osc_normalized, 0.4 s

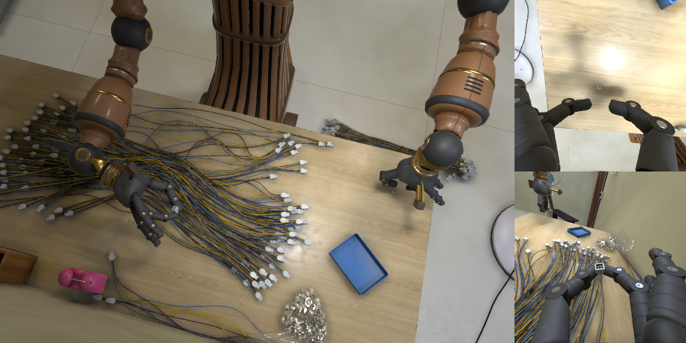R 644 17 139, 23 96 -17, 91 -15 38, 4, tips 0 -13 145, 23 78 145, 0 9 146, -23 78 145. L 420 540 57, 7 -1 -100, 5 -100 2, 23, tips 0 21 129, 23 -102 129, 0 -19 131, -23 -98 133. Camera 790 251 1056, -30 -7 -95, -26 97 1

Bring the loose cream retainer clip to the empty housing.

[0.000, 0.000, 0.000, 0.000, 0.000, 0.000, 1.00, 0.000, 0.000, 0.000, 0.000, 0.000, 0.000, 0.000, 0.000, 0.000, 0.000, 0.000, 0.000, -0.016, 0.010, -0.142, 0.024, 0.021, -0.078, 0.64, 0.000, 0.000, 0.000, 0.000, 0.000, 0.000, 0.000, 0.000, 0.000, 0.000, 0.000, 0.000]
